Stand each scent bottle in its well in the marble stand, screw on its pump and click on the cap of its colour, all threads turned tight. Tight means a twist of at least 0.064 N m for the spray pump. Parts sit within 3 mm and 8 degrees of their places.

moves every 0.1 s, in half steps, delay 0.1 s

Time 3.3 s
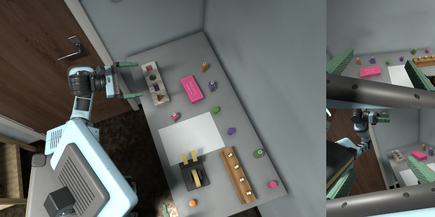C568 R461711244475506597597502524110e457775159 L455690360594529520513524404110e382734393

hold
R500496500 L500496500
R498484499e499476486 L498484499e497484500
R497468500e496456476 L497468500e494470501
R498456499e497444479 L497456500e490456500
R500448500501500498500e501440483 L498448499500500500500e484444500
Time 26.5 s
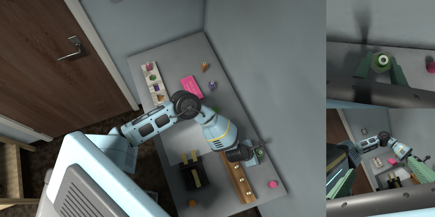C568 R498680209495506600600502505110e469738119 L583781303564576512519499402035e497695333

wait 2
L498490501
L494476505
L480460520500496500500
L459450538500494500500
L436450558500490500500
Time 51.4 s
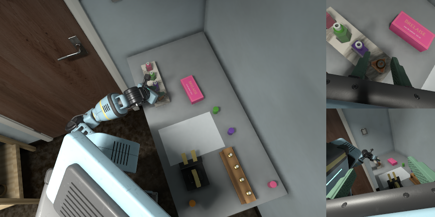C568 R498680209495506600600502505110e469738119 L464767385543576548575499434044e372748330

hold
hold
hold
hold
L507494499
L516488497498500501500
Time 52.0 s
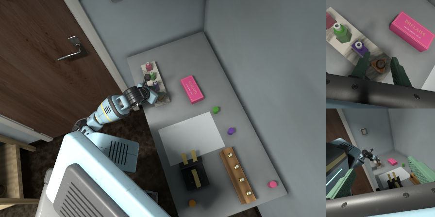C568 R498680209495506600600502505110e469738119 L464768385543577548575500434044e375753328

L536484493497500503500
L560484487494502505500
L585486476491504508500
L600486463492504509500
L607488449492504509500
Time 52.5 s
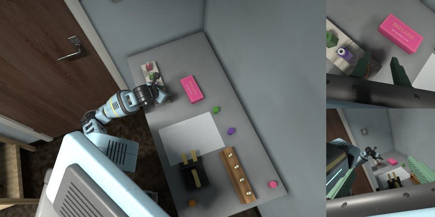C568 R498680209495506600600502505110e469738119 L477764382541580544574499433044e388753340

L604490436489504509500e602458581
L596492425489506509500e593424586
L587494414489506509500e598422574
L577494409489504509500e604438550
L570494407491504508503e607442535
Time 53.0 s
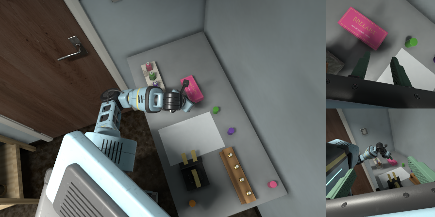C568 R498680209495506600600502505110e469737119 L503761366535586536571500430044e416739362

L554494422492504507500e587434527
L536498437493504504500e564442519
L528498447493504504500e553458509
L526500448493504504500e554476498
L528498444493502504500e557510483
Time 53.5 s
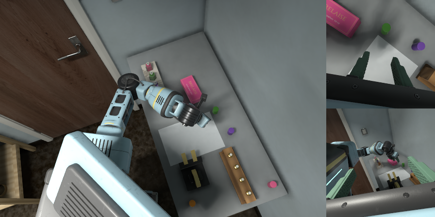C568 R498680209495506600600502505110e469738119 L518760344529591529569501428047e438723369

L529500433492502507500e566550464
L531498420492504507500
L532498409492504507500e582546448
L532498396491504508500e587518448
L531500386491506511503e593498449
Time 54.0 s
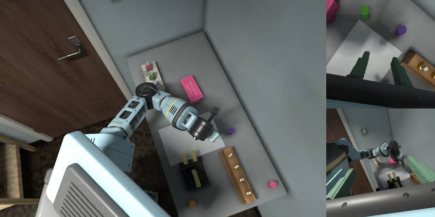C568 R498680209495506600600502505110e469738119 L527759324525594522567500426047e457733359

L537500384489506512500e593484446
L542504384489506512500e591474440
L553506388489506512500e587464435
L561510394488506513500e583458431
L569512400489506512500e577452428
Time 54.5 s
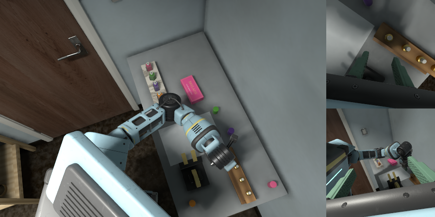C568 R498680209495506600600502505110e468737119 L538760292514598513563501422050e483728342

L572512406491506511500e568462420
L570510413489504509500
L564512421489504509500
L551512434492504507500
L539510450494502505500
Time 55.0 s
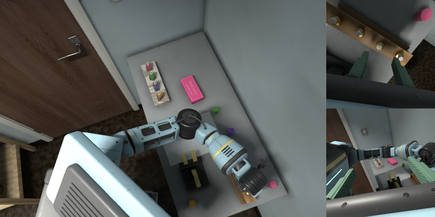C568 R498680209495506600600502505110e469738119 L556762267503600503559501420050e501720319

L526508469495502504500
L516504481
L506502492
hold
hold
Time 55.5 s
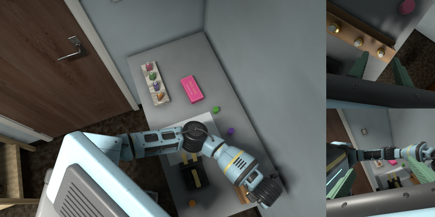C568 R498680209495506600600502505110e469738119 L563764258500600500558500419050e504719308

hold
L499512498500500500495
L499524496498500501488
L499538496
L497546497
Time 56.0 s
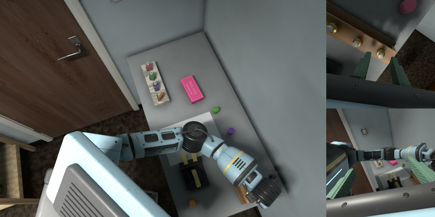C568 R498680209495506600600502505110e469738119 L562767258500600500558500419038e504720308

L499540498499500498500
L500524500499500498475
L498510501
hold
hold
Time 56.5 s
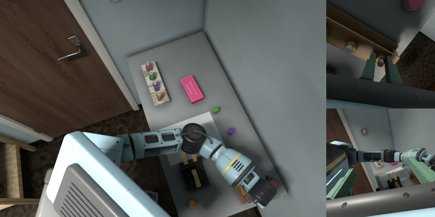C568 R498680209495506600600502505110e469738119 L562775258500600499558499419020e503724308

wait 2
L500492500500500500490
L500480500
L502462499
L500448500
L494434508500496500500
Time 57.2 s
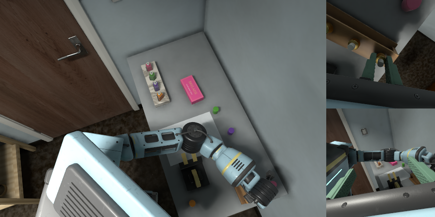C568 R498680209495506600600502505110e469738119 L562770258500600499558499419020e503722308

L486424517500490500500
L475428535500482500500e494468545
L462440551498474501500e487456570
L446460568498462501500e472460593
L433478585501454502500e457474603
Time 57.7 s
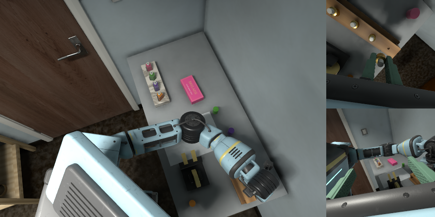C568 R498680209495506600600502505110e468737119 L557752265501600499568498427020e502713319

L425492594501450502500e441482606
L424502598498446501500e429492604
L427508603498444501500e421496598
L434512607500442503500
L447508612501442502500
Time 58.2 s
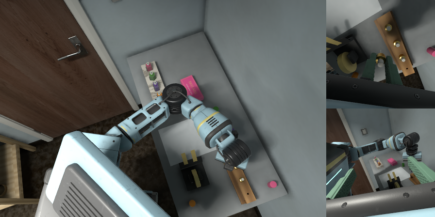C568 R498680209495506600600502505110e468738119 L539749287501600499593498462020e485709347

L455510616501444502500
L459508618500446500500
L460508619500446500500
L456508617501448502500
L452508616501450502500
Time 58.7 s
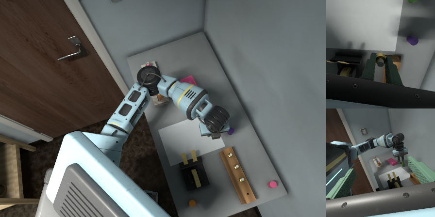C568 R498680209495506600600502505110e468738119 L525752323501600499598499520020e460704366

L444506612500452500500
L437506608500454500500
L429506601500456500500
L422506597501456502500
L415506592501454502500
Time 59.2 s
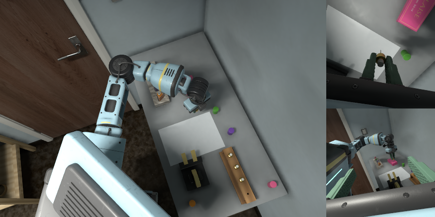C568 R498680209495506600600502505110e468738119 L509754353501600499579500562020e434694373

L412506584500454500500e407462493
L407506576500454500500
L405506564500454500500
L404506548501456502500
L410504536501460502500e427474474
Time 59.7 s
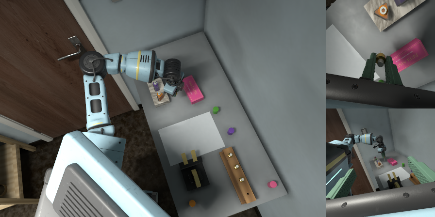C568 R498680209495506600600502505110e468737119 L484756376500600500544500590020e409682371

L423504524500468500500e439484476
L441504517500474500500e453486480
L460502508500482500500
L476502503500488500500
L489500502
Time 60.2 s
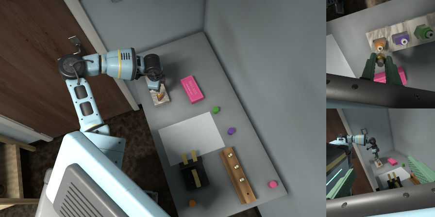C568 R498680209495506600600502505110e468738119 L465757382501600500517500599020e394677365

hold
hold
hold
L504502499
L507502499
L510504499
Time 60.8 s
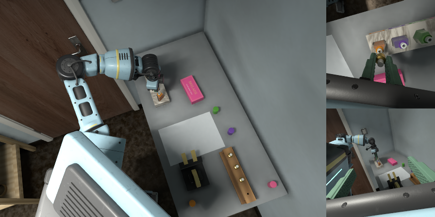C568 R498680209495506600600502505110e468738119 L464757382500600500515500599020e393676364

L509506498
L504508499
L500510500
L500510500
L500510500
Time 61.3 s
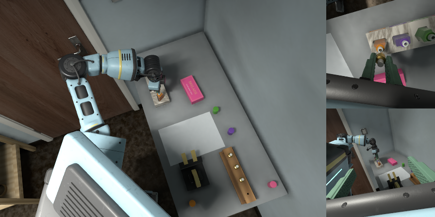C568 R498680209495506600600502505110e469738119 L465759382500600500515500599020e395677365

L500512500
L500512500
L500510500
L500510500
L500512500
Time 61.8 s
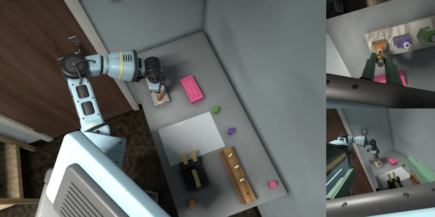C568 R498680209495506600600502505110e469738119 L465762382500600500515500599020e396677366

L500512500
L500510500
L500510500
L500512500
L500512500e500512503
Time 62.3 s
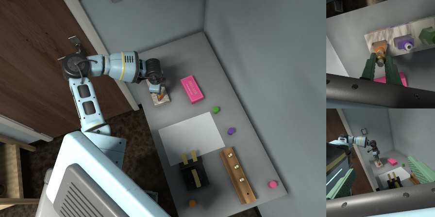C568 R498680209495506600600502505110e469738119 L465765382500600500515500599020e397678366

L500510500e498510501
L500510500
L499512498
L500510500
L500508500
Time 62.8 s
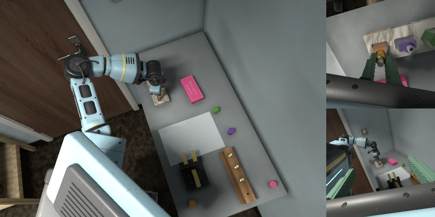C568 R498680209495506600600502505110e469738119 L465768382500600500514500599020e397679367

L500500500
hold
hold
hold
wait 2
L500500500499518498500
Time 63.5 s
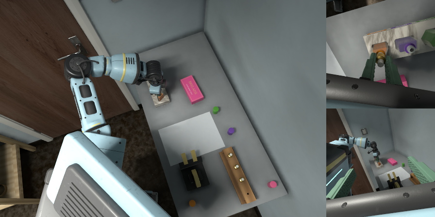C568 R498680209495506600600502505110e469738119 L465768382500600500515500599020e397679367

L500502500499550498500
L500504500500572500500
L500504500500580500500
L501502502498580501500
L500500500498580501500
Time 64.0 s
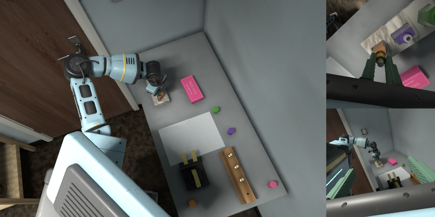C568 R498680209495506600600502505110e469738119 L465769382501600500559499581020e397679367

L500500500500580500500
L500502500499580498500
L500502500499580498500
L500504500500580500500
L501504502500580500500
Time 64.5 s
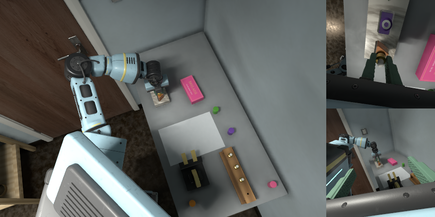C568 R498680209495506600600502505110e469738119 L465769382501600500598499518020e398678367

L501502502500580500500
L501502502500580500500
L501502502500580500500
L500502500497580500500
L500502500497580500500
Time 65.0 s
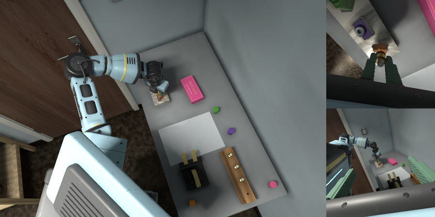C568 R498680209495506600600502505110e469738119 L465769382500600500584500445020e399677367

L500502500500580500500
L500502500500580500500
L500502500500580500500
L500502500498578501500
L501502502498580501500
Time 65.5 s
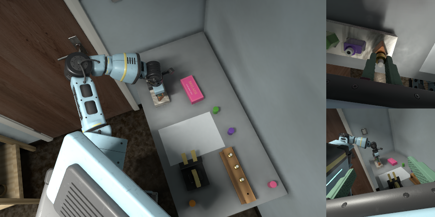C568 R498680209495506600600502505110e469738119 L465769382501600500530500405020e399677367

L501502502498580501500
L500502500499580498500
L500502500499580498500
L501500502500580500500
L501500502500580500500
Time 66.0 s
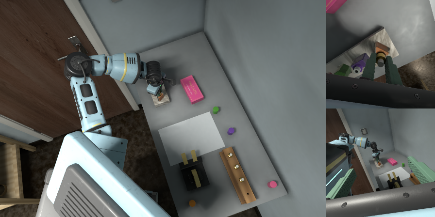C568 R498680209495506600600502505110e469738119 L465769382501600500449501414020e399677367

L501500502500580500500
L501500502500580500500
L501500502500580500500
L501502502499580498500
L500502500499580498500
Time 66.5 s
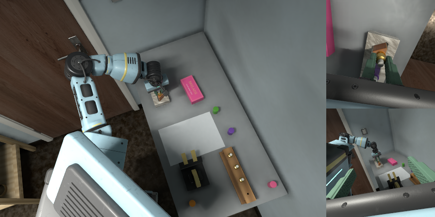C568 R498680209495506600600502505110e469738119 L465769382500600500406501466020e399676367

L500502500500580500500
L500502500500580500500
L501502502498578501500
L501502502498580501500
L500502500500580500500
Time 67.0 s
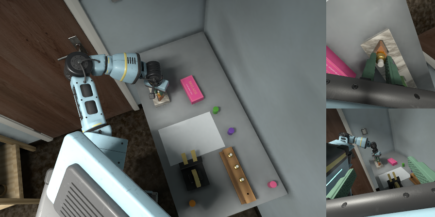C568 R498680209495506600600502505110e469738119 L465769382501600500411500546020e399676367

L500502500499580498500
L500502500499578498500
L503500500500556500500
hold
L501500502500504500500
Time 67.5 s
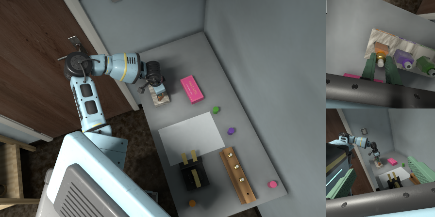C568 R498680209495506600600502505110e469738119 L465769382501600500458500591020e399676366

hold
L500502500500500500510e496508501
L500502500500498500509
L500500500500494500500
L500500500502462499500
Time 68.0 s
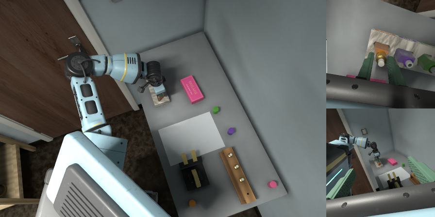C568 R498680209495506600600502505110e469738119 L465770382501600500463500593029e399677367

L500500500502416499500
L500500500500392500500e504494499
L500500500500386500500
L500500500503384500500e504494499
L500500500503384500500
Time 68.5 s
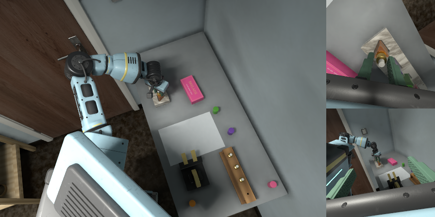C568 R498680209495506600600502505110e469738119 L465770382501600500410501543029e400675366

L500500500502384499500
L500500500500384500500e506492500
L500500500500384500500
L500500500502384499500e504492499
L500500500503384500500
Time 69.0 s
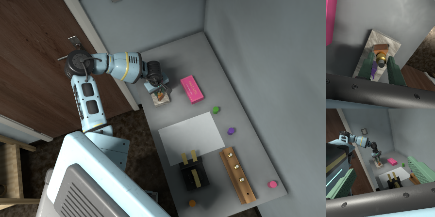C568 R498680209495506600600502505110e469738119 L465770382501600500421500439029e402673366

L499500498503384500500e507490499
L500500500502384499500
L500500500502384499500
L500500500500384500500e509490498
L500500500500384500500
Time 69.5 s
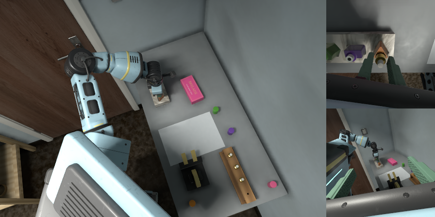C568 R498680209495506600600502505110e469738119 L465770382501600500508500400029e404669366

L498500501501384502500e509490498
L498500501503384500500
L500500500503384500500
L502498499500384500500e510488499
L500500500500384500500
